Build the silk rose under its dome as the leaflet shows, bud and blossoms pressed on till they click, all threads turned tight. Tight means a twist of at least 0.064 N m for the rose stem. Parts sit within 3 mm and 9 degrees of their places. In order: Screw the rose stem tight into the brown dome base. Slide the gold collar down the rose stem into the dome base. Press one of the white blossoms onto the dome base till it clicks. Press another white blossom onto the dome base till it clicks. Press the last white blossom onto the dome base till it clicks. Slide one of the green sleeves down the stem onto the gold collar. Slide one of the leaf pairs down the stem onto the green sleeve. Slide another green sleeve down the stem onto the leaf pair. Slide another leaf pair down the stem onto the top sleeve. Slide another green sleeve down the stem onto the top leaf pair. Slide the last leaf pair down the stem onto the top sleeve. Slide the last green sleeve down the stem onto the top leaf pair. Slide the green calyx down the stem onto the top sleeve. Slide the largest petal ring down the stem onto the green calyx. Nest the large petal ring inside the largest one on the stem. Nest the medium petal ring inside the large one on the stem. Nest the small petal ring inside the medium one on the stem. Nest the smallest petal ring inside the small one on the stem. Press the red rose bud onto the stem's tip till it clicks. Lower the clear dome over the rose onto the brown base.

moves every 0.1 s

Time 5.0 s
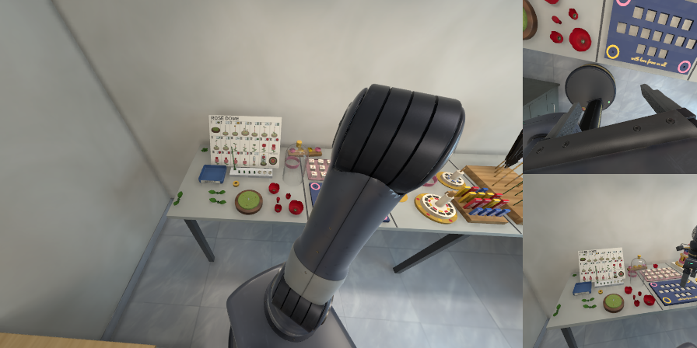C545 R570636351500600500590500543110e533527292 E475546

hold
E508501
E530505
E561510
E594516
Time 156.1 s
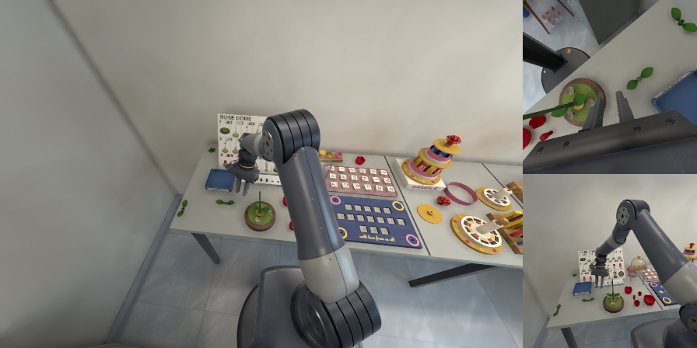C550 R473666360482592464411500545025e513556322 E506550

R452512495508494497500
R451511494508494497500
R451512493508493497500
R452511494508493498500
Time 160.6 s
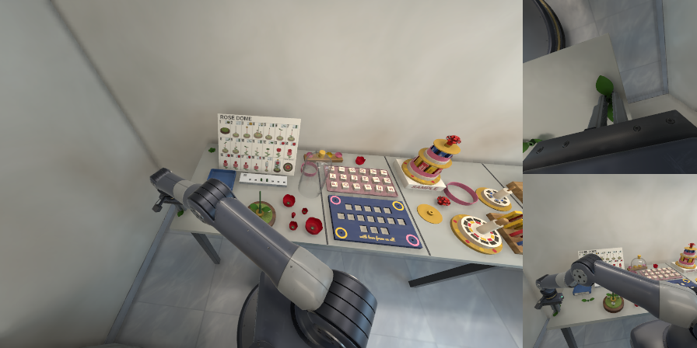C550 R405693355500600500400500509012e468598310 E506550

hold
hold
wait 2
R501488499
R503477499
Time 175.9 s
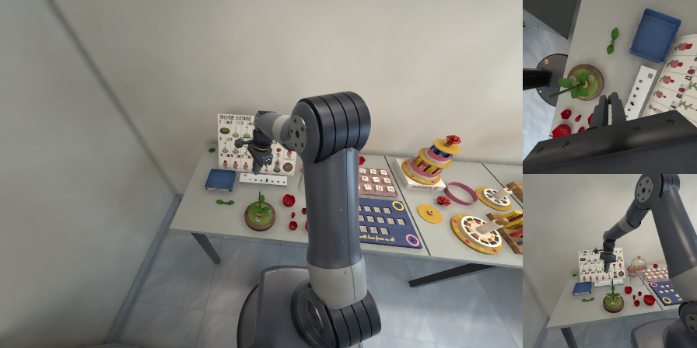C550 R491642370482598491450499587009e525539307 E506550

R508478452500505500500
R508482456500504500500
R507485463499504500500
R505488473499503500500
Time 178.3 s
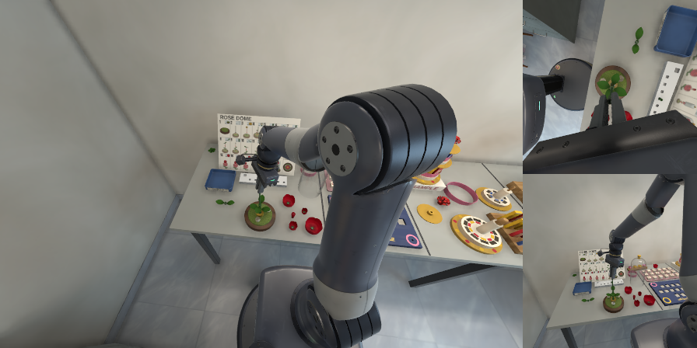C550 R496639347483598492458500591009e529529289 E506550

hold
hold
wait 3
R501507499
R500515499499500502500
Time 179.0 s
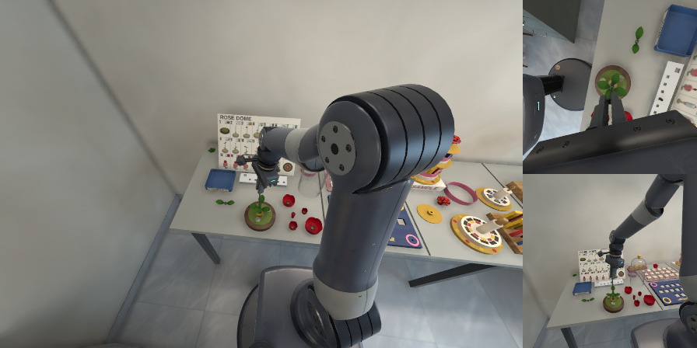C550 R496640347483598492458500591009e529530290 E506550

R500518500497500506500
R500518500496500511500
R500518499494500514500
R500518499493500516500
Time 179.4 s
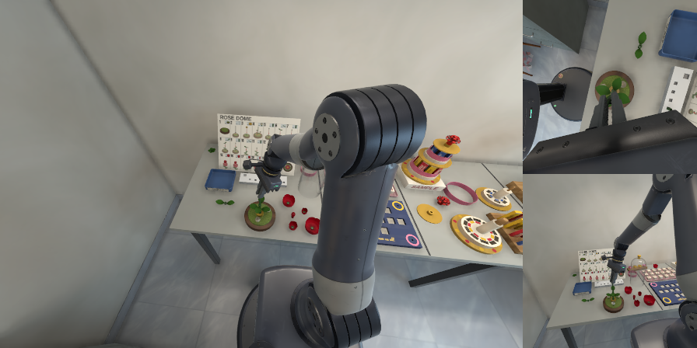C550 R496649347469594485458501591009e530533298 E506550

R499517500494500516500
R499517500495500515500
R500515500496500510500
R500514500497500506500
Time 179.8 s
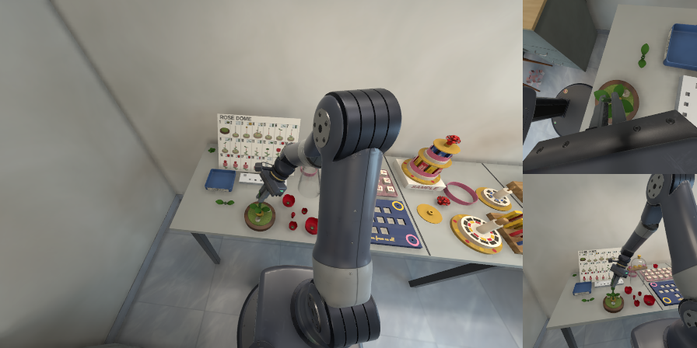C550 R495656347452585478458500591009e533539309 E506550

R500508500
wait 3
R500500500
hold
hold
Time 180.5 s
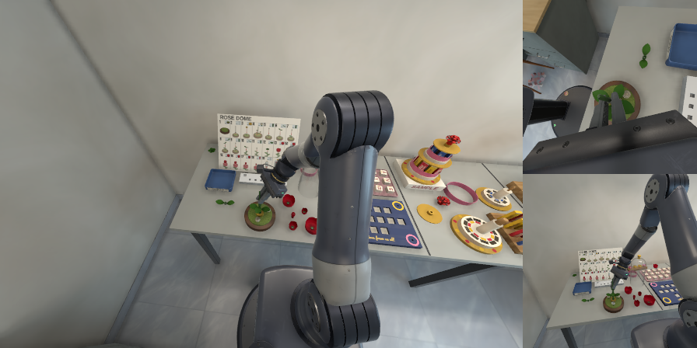C550 R495659347449583476458501591009e533541311 E506550

R500504499
R500508498
R500509498
R500506499
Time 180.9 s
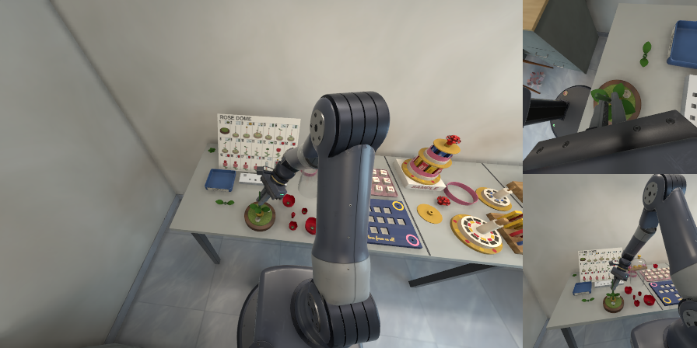C550 R495661346449583476458500591009e533542313 E506550

R500503499
hold
hold
R500500499500500500512
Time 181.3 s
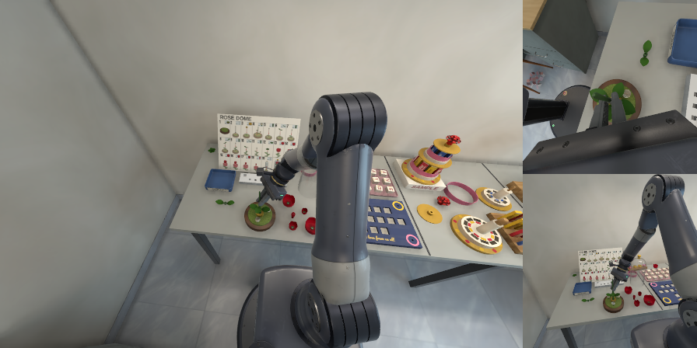C550 R495662346449583476458500591009e532543314 E506550

hold
hold
hold
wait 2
R506490502
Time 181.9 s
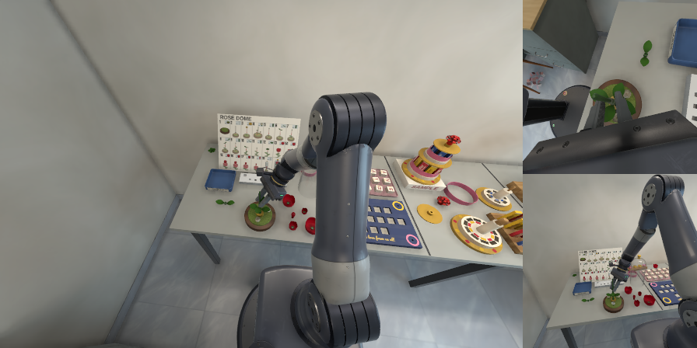C550 R495662346450583476458501591021e532543314 E506550

R512480505500500500504
R516475508500501500500
R514474514501501499500
R504484528502504495500
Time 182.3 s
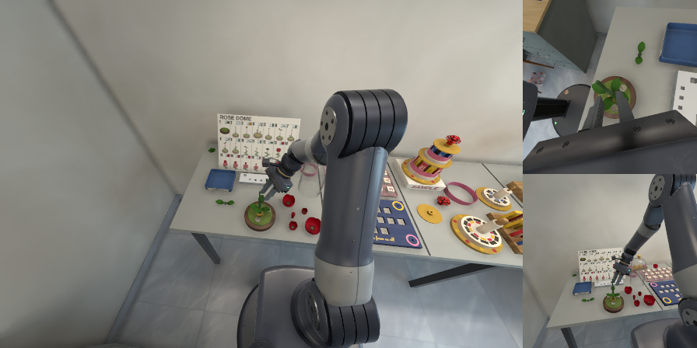C550 R500654350449583477459500591025e536539309 E506550

R492496540503507492500
R479507541503509490500
R469513535503510489500
R462517525503509489500
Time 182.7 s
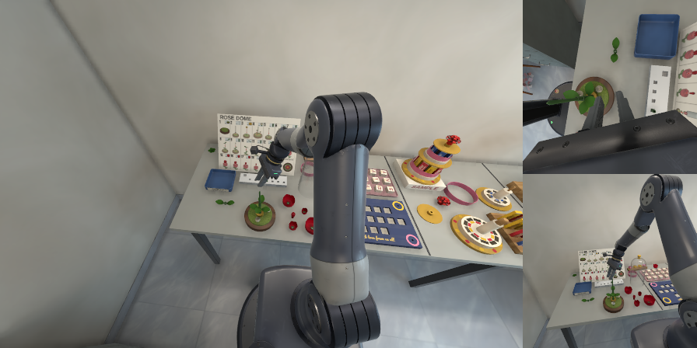C550 R492654368460591487471501596025e529544314 E506550

R459520517503509490500
R459522512503509490500
R458523509502509490500
R458523505502509490500
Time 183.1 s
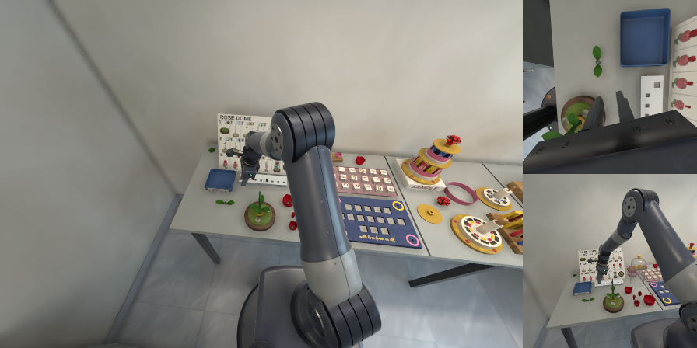C550 R474664374474596494484502599025e515551318 E506550

R458524501502509490500
R461525495501509489500
R464527489501510489500
R473523483501509491500
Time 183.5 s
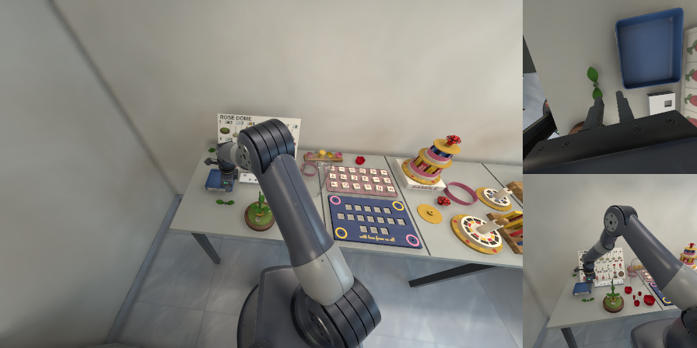C550 R458674373488599498496501600025e499562319 E506550

R480520480501507492500
R488515482501505494500
R493510486500503496500
R498504492
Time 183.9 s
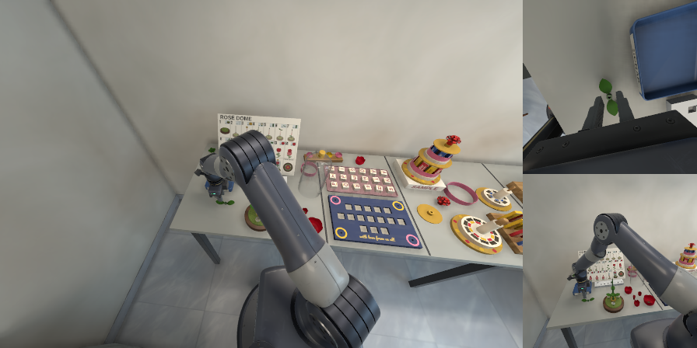C550 R450683365500600500506500600025e491566317 E506550

R500500497500501500500
hold
hold
hold
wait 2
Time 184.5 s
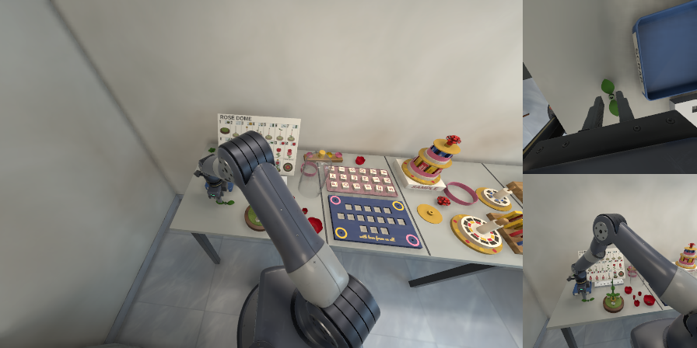C550 R450683364500600500507500600025e491566317 E506550

R506507499
R512514498
R511516497
R506515498
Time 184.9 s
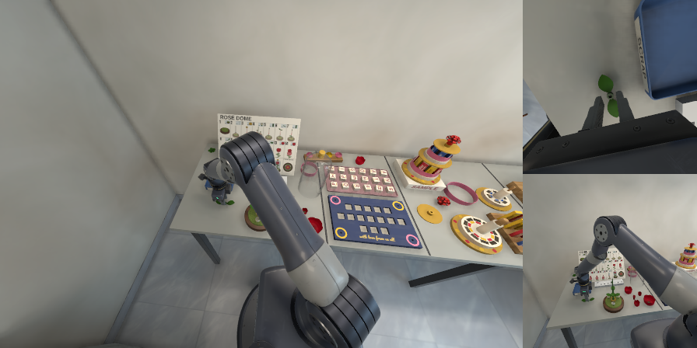C550 R453689363500600500507500600025e491568318 E506550

R503514499
R502511499
R501506500
hold
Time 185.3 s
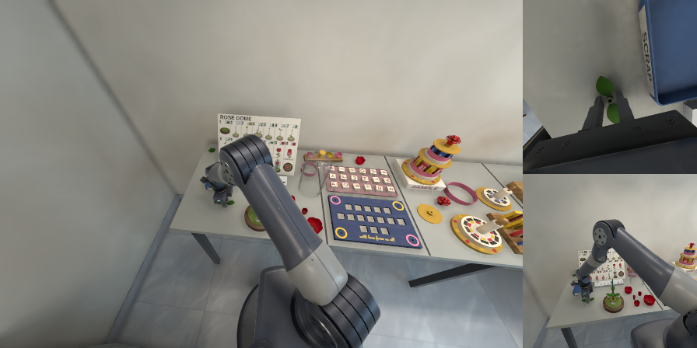C550 R454694364500600500507500600025e490571320 E506550

R501499499
hold
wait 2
R501499499500500500497
hold
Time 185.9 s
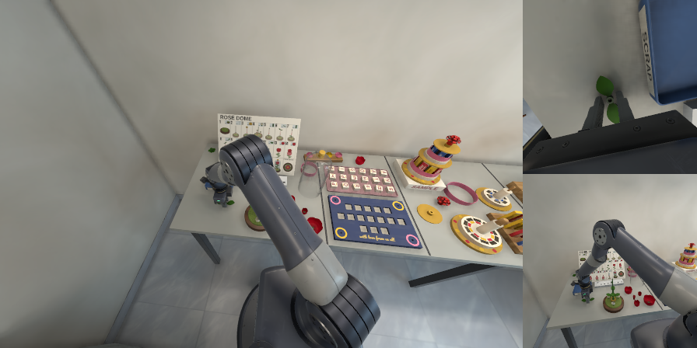C550 R454693363500600500507500600024e490571320 E506550

R501499500500500500496
hold
R500499499500500500497
R500499499
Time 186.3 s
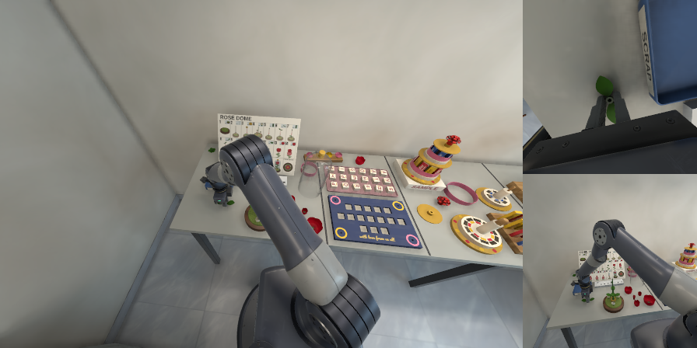C550 R454693363500600500507500600017e490571320 E506550

R501499499500500500497
hold
R501499500500500500497
hold
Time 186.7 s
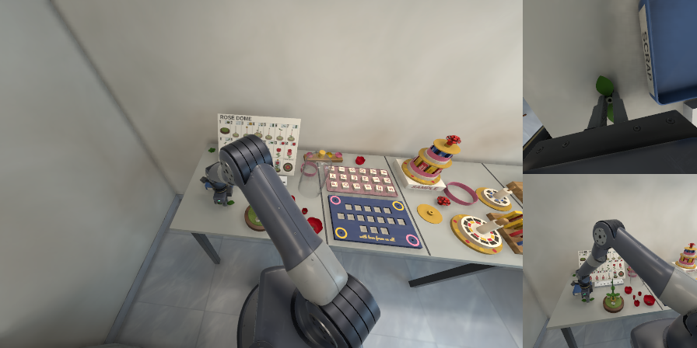C550 R454693363500600500507500600013e490571320 E506550

hold
hold
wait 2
R500489499
R502479499
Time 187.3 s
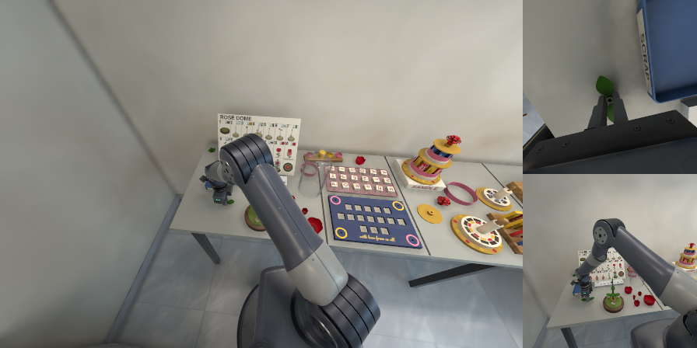C550 R454690364500600500507500600013e491570319 E506550

R509471502
R517468507500501500500
R524466512500503501500
R531466513500503500500
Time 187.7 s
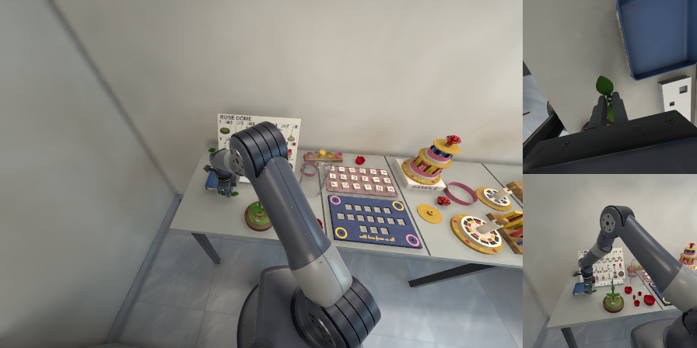C550 R462677368499600500509500600013e497561317 E506550

R535465510500503500500
R534465506500503500500
R534464501500503500500
R534464496500503499500
